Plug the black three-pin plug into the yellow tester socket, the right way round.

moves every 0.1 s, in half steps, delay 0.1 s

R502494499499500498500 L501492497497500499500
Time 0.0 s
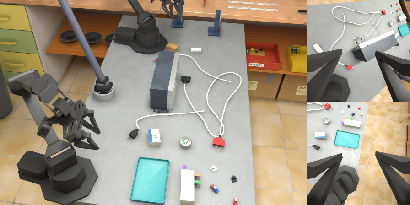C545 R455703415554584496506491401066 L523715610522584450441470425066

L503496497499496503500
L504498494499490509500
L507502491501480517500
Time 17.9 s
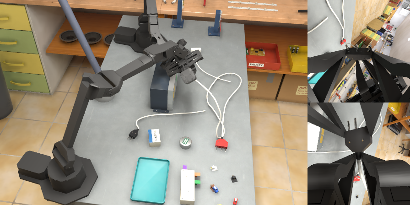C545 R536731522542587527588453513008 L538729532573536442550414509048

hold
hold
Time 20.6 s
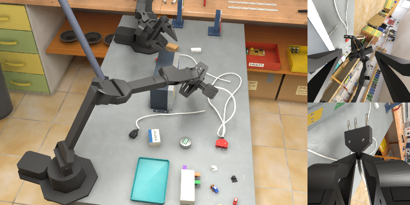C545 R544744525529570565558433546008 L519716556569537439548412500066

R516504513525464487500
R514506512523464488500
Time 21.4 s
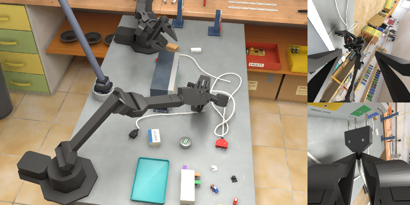C545 R544755529503552585527418550008 L519716556569537439548412500066

R489514511521464487500
R489508511519470488500
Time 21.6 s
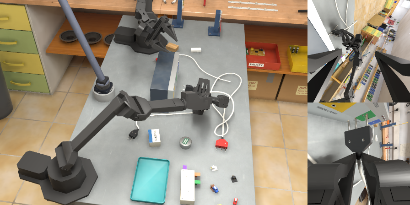C545 R543758530497549587521415548008 L519716556569537439548412500066

R487488510516478487500
R487470510513486486500
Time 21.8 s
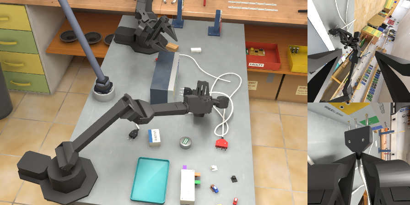C545 R541762531488545589513412546008 L519716556569537439548412500066

R491462510
hold
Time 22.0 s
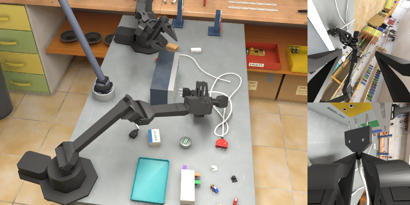C545 R541761531487543589509411544008 L519716556569537439548412500066

R496464506
hold
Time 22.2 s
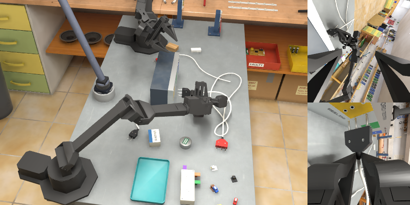C545 R540762532486542589508410544008 L519716556569537439548412500066

hold
hold
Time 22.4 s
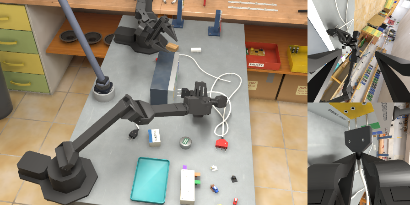C545 R539762532485542589509411544008 L519716556569537439548412500066

hold
R494460502504500494500
R487462501
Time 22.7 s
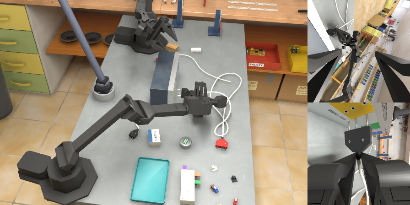C545 R539762532485542589509411544008 L519716556569537439548412500066

R487458501504498494500
R494450502
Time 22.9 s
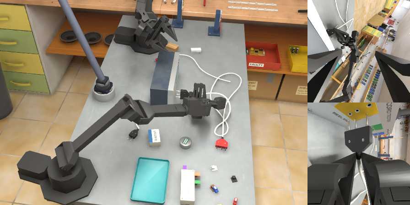C545 R538764531485543589510411545008 L519716556569537439548412500066

R500454504506500493500
R502460504504500494500
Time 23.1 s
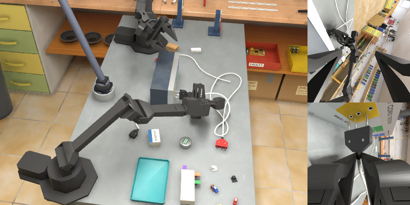C545 R537765531484543589510411545008 L519716556569537439548412500066

hold
R503458503
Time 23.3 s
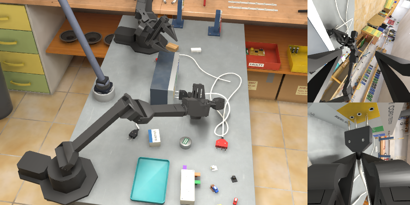C545 R537765531484543589510411545008 L519716556569537439548412500066

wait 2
R507450501506502493500
R509444501507502491500
R511444500
R511444500507502491500
R511450500
R508456499506502493500
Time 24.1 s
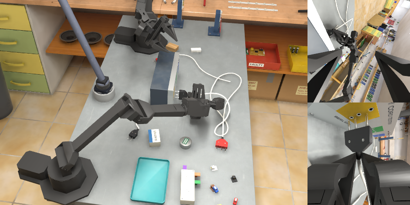C545 R537765531484542589510411544008 L519716556569537439548412500066

R508458499
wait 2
R511452500505502491500
R511446500507502491500
R511444500
R511446500
R510454498505502491500
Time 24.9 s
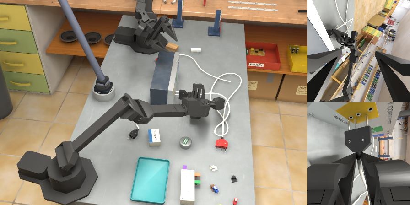C545 R537765531484542589510411544008 L519716556569537439548412500066

R510460498
R510462498504502494500
R508462499504502494500
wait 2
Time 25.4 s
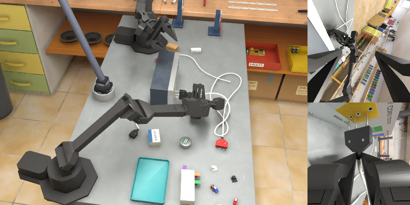C545 R537764531484542590510410543008 L519716556569537439548412500066

R510450498505502491500
R514442496504502490500
R514440496
hold
R513446499
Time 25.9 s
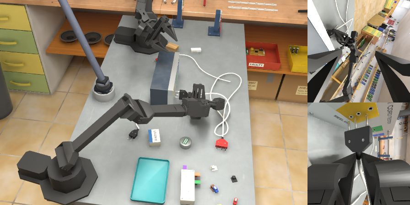C545 R537765531484542589510411544008 L519716556569537439548412500066

R513452499504502490500
hold
R511454500
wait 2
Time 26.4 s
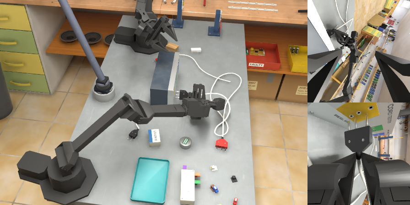C545 R537765531485542589510411544008 L519716556569537439548412500066

R510446502506500489500
R509438505
R509436507508500488500
R509438507
R507444506506500489500
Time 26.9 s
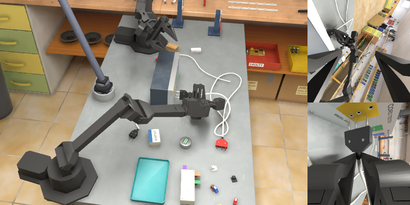C545 R537764531485542589510411544008 L519716556569537439548412500066

R507452506505500491500
R507454506
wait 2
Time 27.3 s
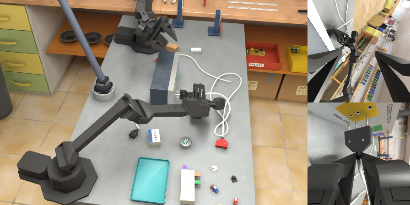C545 R537764531485542590510410543008 L519716556569537439548412500066

R504450505506498493500
R502446506507498495500
R500446506507496495500
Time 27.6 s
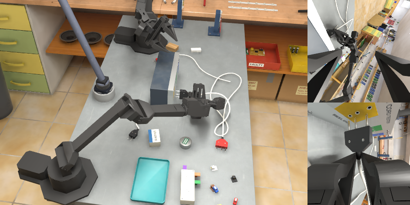C545 R537764531485542590510410543008 L519716556569537439548412500066

R500450506506496493500
R502454506
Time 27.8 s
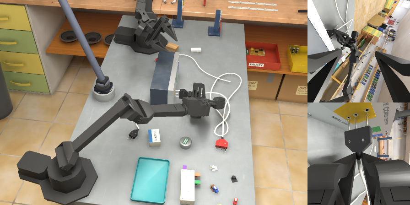C545 R537763531484541590510410543008 L519716556569537439548412500066

hold
hold
hold
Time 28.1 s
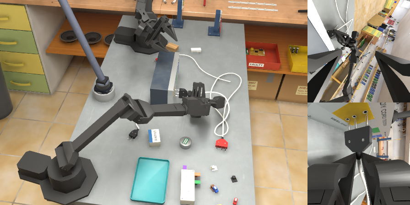C545 R537762532483541590510410543008 L519716556569537439548412500066

R499464503504498494500
R494466502504496494500
R494468502
hold
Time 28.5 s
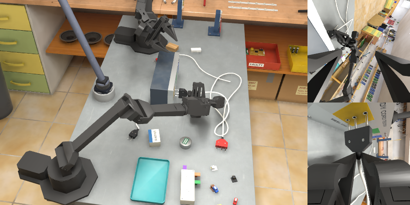C545 R536762532482541590509410543008 L519716556569537439548412500066

R497466503
R494466507505498496500
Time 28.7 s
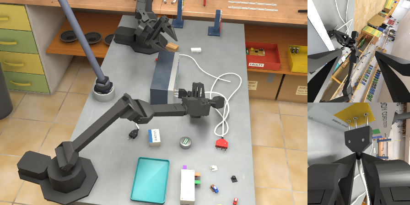C545 R536763532482541589509410543008 L519716556569537439548412500066

R488466512505494496500
R480464519505492496500
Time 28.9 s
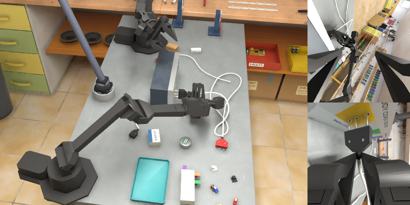C545 R536763531482541589509410543008 L519716556569537439548412500066

R470464528505490496500
R462464538506486498500
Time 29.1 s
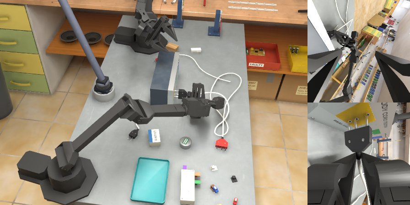C545 R536763531482541590509410543008 L519716556569537439548412500066

R452466546506484498500
R445466554504482498500
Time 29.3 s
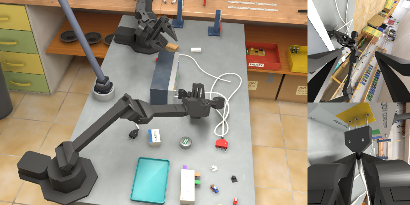C545 R536763531481540590509410542008 L519716556569537439548412500066

R442466557504480498500
hold
hold
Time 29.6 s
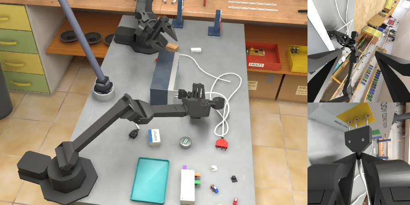C545 R536763531481540590510410542008 L519716556569537439548412500066

hold
hold
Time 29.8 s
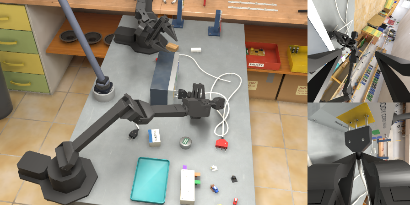C545 R536763530481540589510410543008 L519716556569537439548412500066

R477462538504492494500
R505458517503500492500
R512456512504502490500
hold
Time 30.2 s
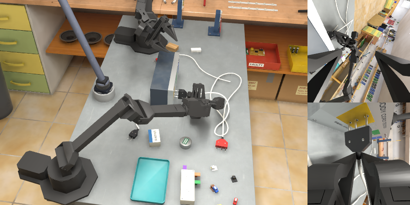C545 R536762530481540589510410543008 L519716556569537439548412500066

R509464505
R503464503504498494500
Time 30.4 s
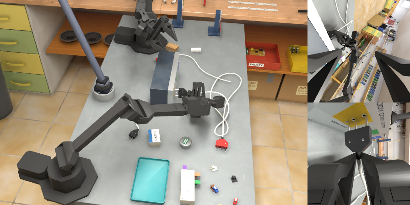C545 R536762531481541589510410543008 L519716556569537439548412500066

R495464509504496494500
R487466514505494496500
R474472522503492497500
R460478530502488499500
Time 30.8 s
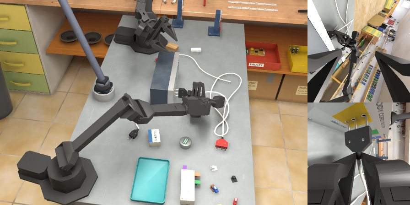C545 R536762531481541589510410543008 L519716556569537439548412500066

R451478538502484499500
R443474546502482499500
